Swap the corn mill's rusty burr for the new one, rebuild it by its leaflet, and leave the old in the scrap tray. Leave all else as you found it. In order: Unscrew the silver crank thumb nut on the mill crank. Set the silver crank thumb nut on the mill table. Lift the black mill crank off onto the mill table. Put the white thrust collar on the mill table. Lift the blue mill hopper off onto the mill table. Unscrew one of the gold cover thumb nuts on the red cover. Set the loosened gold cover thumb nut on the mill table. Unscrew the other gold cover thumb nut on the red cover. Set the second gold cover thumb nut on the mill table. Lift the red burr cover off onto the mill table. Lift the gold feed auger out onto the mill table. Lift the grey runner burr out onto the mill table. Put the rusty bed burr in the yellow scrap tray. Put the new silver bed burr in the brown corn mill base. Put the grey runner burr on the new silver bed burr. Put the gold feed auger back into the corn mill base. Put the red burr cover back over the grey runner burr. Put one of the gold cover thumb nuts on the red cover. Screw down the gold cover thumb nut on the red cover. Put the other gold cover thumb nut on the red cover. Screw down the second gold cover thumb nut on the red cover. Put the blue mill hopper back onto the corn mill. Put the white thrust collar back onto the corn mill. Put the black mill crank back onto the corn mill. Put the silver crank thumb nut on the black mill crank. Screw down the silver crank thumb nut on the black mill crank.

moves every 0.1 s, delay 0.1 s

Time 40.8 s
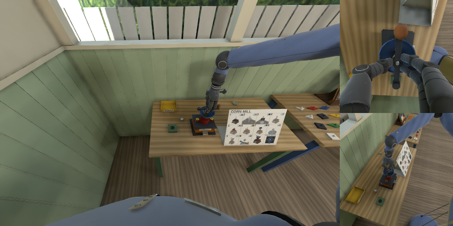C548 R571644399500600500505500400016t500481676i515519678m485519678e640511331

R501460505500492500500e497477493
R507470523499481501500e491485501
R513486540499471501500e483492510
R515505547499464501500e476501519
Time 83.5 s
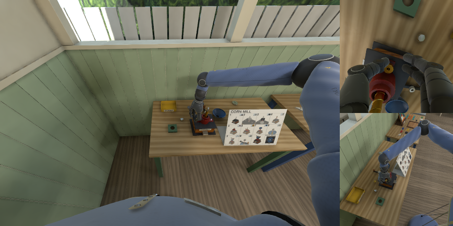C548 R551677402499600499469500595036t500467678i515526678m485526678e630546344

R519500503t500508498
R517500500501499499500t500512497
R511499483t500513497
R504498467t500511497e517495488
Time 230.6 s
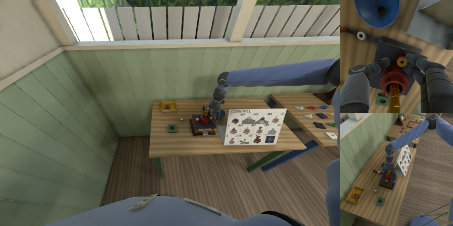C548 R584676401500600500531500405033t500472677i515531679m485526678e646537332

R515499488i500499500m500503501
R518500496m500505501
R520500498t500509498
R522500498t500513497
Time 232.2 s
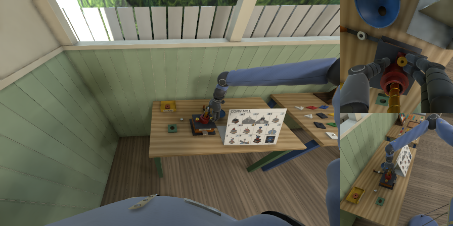C548 R584676401500600500531500405033t500472676i515531679m485526678e646537332

R515498487i500498500m500502501
R517499495m500505501e506499494
R520500498t500509498
R522500499t500513498
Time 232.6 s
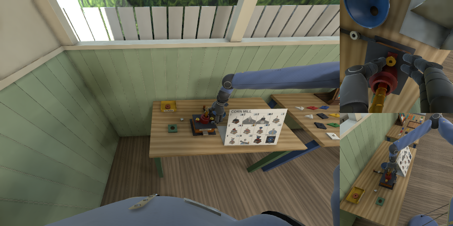C548 R588676396500600501531501405040t500462678i515526678m485524678e652537326

R520499503t500515497
R510498522t500512498
R498498538t500501500
R486499529t500496501
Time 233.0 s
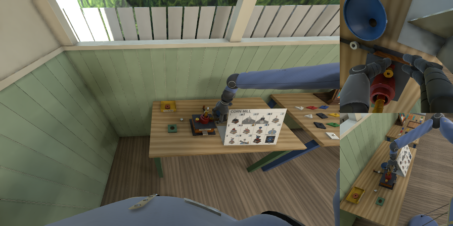C548 R596676400499600500530500405027t500476676i515526678m485526678e653537326

R481499509
R481498495
R478497491
R475498491t500499500m500490499e493501506
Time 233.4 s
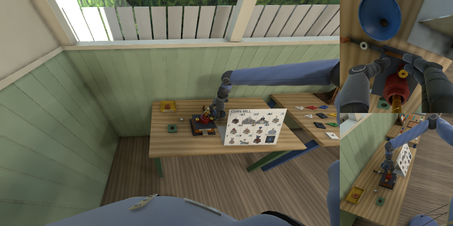C548 R591676406500600499531499405035t500473677i515526678m485535679e647538331

R477499492m500485498
R487498481m500484497
R497498470i500496499m500487497
R509499474i500494498m500495499
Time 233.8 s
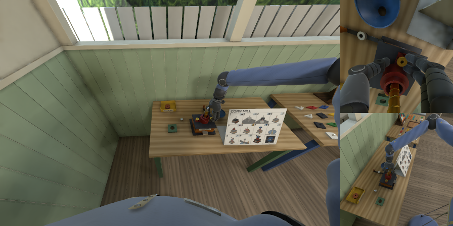C548 R584676401500600500531500405034t500472677i515531679m485526678e646537332

R515498487i500498500m500502501
R517499495m500505501
R520500498t500509498i500501500
R522500499t500513497
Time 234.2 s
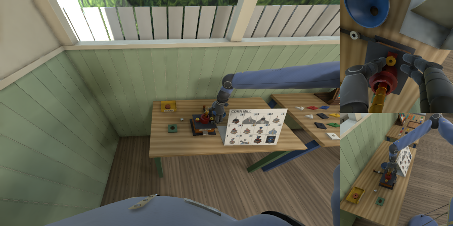C548 R588676396499600501531501405040t500462678i515526678m485524678e653537326

R520499502t500515497e504499496
R509498512t500512497m500501500
R497498522t500502500
R493499517t500496501
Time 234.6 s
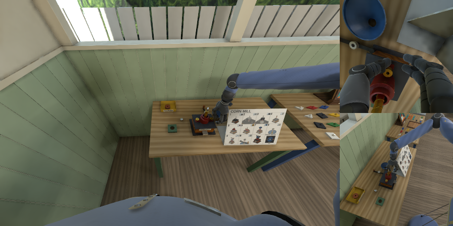C548 R596676397499600500530500405029t500475676i515527678m485526678e653536325

hold
hold
hold
hold
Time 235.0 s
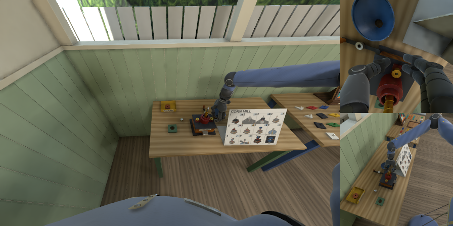C548 R594676402500600500531500405031t500473676i515527678m485527678e651537327

hold
R497499495
R495498492
R492498504
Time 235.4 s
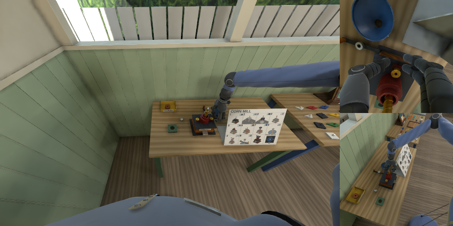C548 R594676402500600500531500405031t500473676i515527678m485527678e651537327

R489498517
R484499508
R481499493
R481499491m500492499
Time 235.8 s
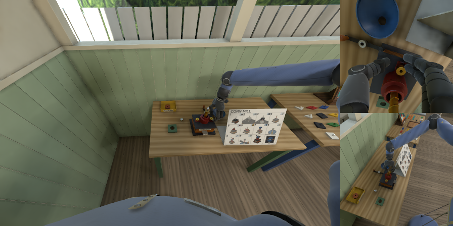C548 R590676405500600500531500405035t500473676i515527678m485534679e648537330

R484499493m500491498
R489498484m500491498e501499499
R494498474i500499500m500495499
R510498485m500500501
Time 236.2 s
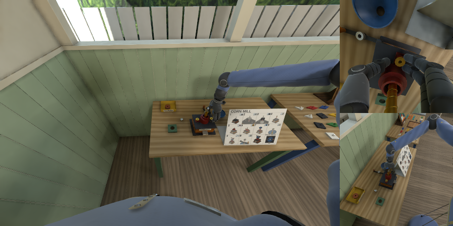C548 R584677400500600500531500405031t500473676i515528678m485525677e647537331

R524499501m500502501
R529499504
R525499499t500506499m500502500
R511499501t500503500
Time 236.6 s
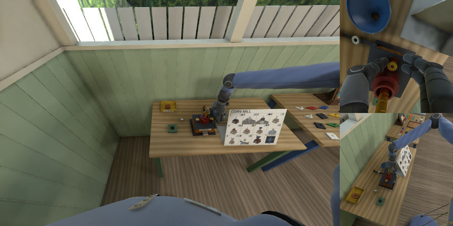C548 R592677398500600500531500405033t500470677i515526678m485525678e653537326

R496499509t500501500m500501500
R488499519t500499500
R486498523
R484498509e485500513
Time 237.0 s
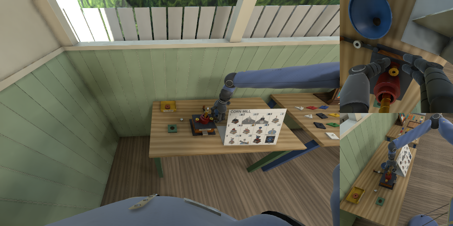C548 R593677402500600500531500405031t500473677i515526678m485527678e650538328

R481498493e494498505
R482498490m500491498e497503503
R484497494m500490498
R489499484m500492498
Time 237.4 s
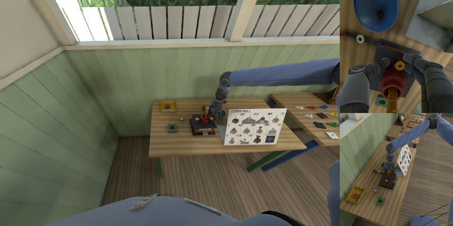C548 R586676403500600500531500405034t500472677i515526678m485531679e647537331

R493499474m500493499
R510498485m500499500
R524498501m500503501
R529499504t500504499
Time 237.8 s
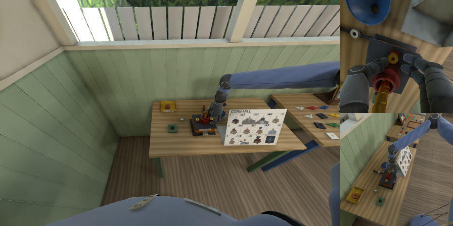C548 R586677396500600501530501405034t500468677i515527678m485523677e650538328

R526499499t500506499e510499490
R511498501
R496498509t500501500
R488498520t500499500
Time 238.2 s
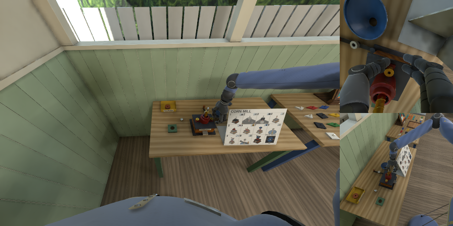C548 R595676398499600500531500405031t500473677i515527678m485526678e653537325

R486499524t500499500
R484499509
R481498492
R482498490m500490498
